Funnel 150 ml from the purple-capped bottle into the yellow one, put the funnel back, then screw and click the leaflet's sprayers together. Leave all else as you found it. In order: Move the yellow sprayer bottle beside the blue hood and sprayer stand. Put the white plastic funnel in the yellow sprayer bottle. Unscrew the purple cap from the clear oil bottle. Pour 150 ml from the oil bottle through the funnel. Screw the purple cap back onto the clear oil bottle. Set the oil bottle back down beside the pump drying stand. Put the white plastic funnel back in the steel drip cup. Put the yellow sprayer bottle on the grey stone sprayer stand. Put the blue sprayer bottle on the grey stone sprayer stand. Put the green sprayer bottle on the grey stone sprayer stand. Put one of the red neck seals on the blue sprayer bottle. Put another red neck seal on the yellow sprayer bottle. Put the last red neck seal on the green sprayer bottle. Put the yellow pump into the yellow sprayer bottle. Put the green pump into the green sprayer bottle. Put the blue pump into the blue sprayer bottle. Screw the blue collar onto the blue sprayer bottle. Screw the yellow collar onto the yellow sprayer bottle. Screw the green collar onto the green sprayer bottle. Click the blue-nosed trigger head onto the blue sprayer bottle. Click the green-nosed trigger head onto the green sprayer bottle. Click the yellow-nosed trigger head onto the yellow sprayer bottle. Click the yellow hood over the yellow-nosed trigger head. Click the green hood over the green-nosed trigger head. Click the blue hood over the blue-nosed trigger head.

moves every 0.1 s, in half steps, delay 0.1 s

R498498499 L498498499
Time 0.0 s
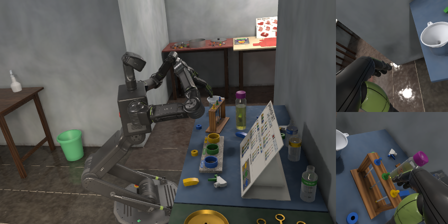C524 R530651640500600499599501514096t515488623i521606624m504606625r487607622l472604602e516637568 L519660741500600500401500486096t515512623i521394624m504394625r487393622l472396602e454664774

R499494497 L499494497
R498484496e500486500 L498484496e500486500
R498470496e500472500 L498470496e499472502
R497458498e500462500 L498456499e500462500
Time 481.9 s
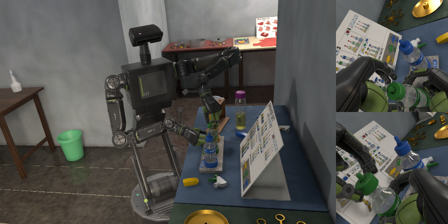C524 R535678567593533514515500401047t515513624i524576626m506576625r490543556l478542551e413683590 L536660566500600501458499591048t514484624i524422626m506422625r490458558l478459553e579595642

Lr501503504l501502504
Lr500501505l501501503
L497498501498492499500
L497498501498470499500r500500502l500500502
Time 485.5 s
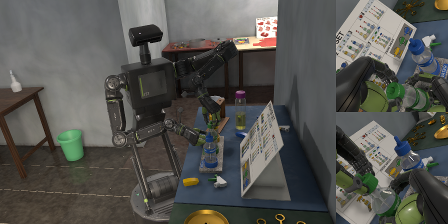C524 R535678567593533514515500401047t515513624i524576626m506576625r490543556l478542551e413683590 L535660566499600501443499582027t515474624i524434625m505432625r490459557l478459552e571585635

L502500501500590500500t502471489m500516494r499499499l500499499
L500498500500582500500
L500498500499574502500
L500498500499568502500
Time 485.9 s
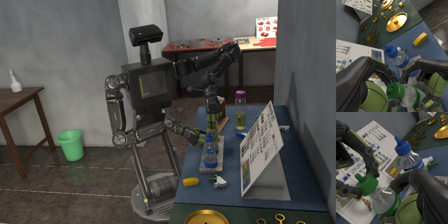C524 R535678567593533514515500401047t515513624i524575626m506575625r490543556l478542551e413683590 L536660567500600501506499600027t515474624i524434625m505432625r490458556l478458551e579590649

L500498500499564502500t502472490i498514495m500515494r500499500
L500500500500564500500
L501500498502566501500
L500500500502566501500
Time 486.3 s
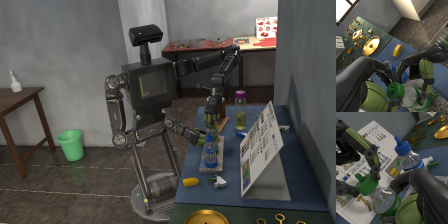C524 R535678567593533514515500401047t515514624i524576626m506575625r490543556l478542551e413683590 L536660567500600500553500585027t515474624i524434625m506432625r490457556l478458551e582595652

L500500500502576501500
L499500502502586501500t502471489i497515495
L497500501502596501500e480530433
L496500499502600501500
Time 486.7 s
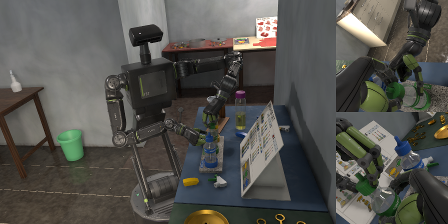C524 R535678566593533514515500401047t516514625i524576626m506575625r490543556l478542551e413683590 L536660566500600499591500541027t516474624i524433625m506432625r490457556l478458551e582603645

L496500499503604499500e457516410
L496500502503602499500
L496500502503602499500t501470489i498516495m500516494e442504412
L496500502503604499500
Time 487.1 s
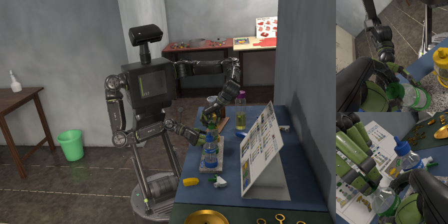C524 R535678566593533514515500401047t516514625i524576626m506575625r490543556l478542551e413683590 L536660566499600499594500466027t516474624i523433625m505432625r490457556l478458551e574607629

L496500502504592498500
L496498502504572498500
Rt499523496 L497498501503544499500e470496472
L496498502503520499500
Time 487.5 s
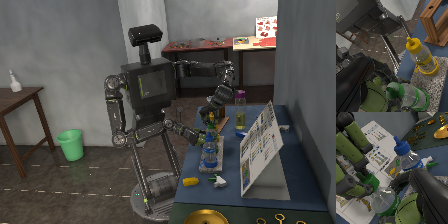C524 R535678566593533514515500401047t516514625i524576626m506575625r490543556l478542551e413683590 L536660566499600500558501418027t516475624i524434625m505432625r490457556l478458551e564608615

Lt500473491i498514496m500514495r500500499
Lt499480494i499510497m501511496
L497498501
hold
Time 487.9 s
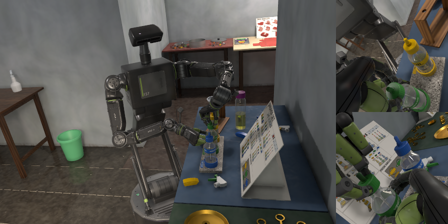C524 R535678567593533514515500401047t515514624i524576626m506576625r490543556l478542551e413683590 L536660566499600501554501416028t515475624i524434625m506432625r490457556l478458551e562607614

hold
Lt500489498i499505499m500506499
Lt501500500i500499500m499500500
Lt500502500i500498500m500498500
Lt500504500i500496500m500496500
Lt500510500i500489500m500490500r500501502l500501501
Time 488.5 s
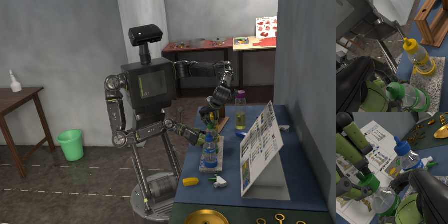C524 R535678566593533514515500401047t515514624i524576626m506576625r490543556l478542551e413683590 L536660566499600501554501416032t515477624i525431625m506429625r490457556l478458550e562607614

Li499488500m500489500r500502506l501503503
Lt500506500i499493500m500494500r500501504l500502504
Lm500499500r500502504l501501506
L496498502498488499500r500501505
